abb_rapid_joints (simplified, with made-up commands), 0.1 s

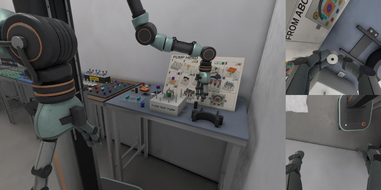R joints -44 19 125 14 -80 -79, 183 -290 137, 0 0 -100, 0 100 0, 126, tips 0 -75 146, 12 74 147, -12 74 147. L joints 12 14 65 14 -77 102, 464 355 64, 0 0 -100, 30 -95 0, 14, tips 0 16 145, 12 -15 146, -12 -15 146. Torso joints 945. Base. Camera 392 -471 374, -28 89 -35, 95 30 -2
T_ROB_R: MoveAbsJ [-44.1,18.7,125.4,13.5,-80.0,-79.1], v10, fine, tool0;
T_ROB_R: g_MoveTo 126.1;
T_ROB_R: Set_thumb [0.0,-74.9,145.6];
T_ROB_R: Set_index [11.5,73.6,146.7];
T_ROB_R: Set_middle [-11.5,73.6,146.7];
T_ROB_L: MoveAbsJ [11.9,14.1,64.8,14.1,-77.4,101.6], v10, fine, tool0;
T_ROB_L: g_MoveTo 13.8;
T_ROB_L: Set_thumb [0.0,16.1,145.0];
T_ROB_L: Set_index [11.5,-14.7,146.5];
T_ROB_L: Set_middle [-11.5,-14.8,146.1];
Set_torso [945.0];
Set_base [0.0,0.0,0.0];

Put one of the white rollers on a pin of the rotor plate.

T_ROB_R: MoveAbsJ [-44.0,18.7,125.3,13.5,-80.1,-79.2], v10, fine, tool0;
T_ROB_L: MoveAbsJ [4.2,18.8,80.1,18.7,-84.9,96.0], v800, fine, tool0;
T_ROB_L: g_MoveTo 0.0;
T_ROB_L: Set_thumb [0.0,6.1,141.0];
T_ROB_L: Set_index [11.5,-6.7,143.5];
T_ROB_L: Set_middle [-11.5,-7.9,144.1];
